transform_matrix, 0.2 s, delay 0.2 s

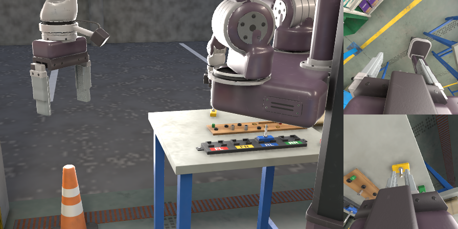R 450 -499 58, 0 0 -100, 44 -90 0, 24. L 323 432 320, 0 0 -100, 0 -100 0, 94. Base. Camera -262 970 562, 50 -80 -33, -85 -53 1
right matrix: 0.900 0.436 0.004 0.450 0.436 -0.900 0.000 -0.499 0.004 0.002 -1.000 0.058; gripper: 0.024
left matrix: 1.000 0.000 -0.001 0.323 0.000 -1.000 0.000 0.432 -0.001 0.000 -1.000 0.320; gripper: 0.094
base: 0.000 0.000 0.000

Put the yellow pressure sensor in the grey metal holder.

right matrix: 0.902 0.433 0.012 0.450 0.433 -0.902 0.001 -0.500 0.011 0.004 -1.000 0.036
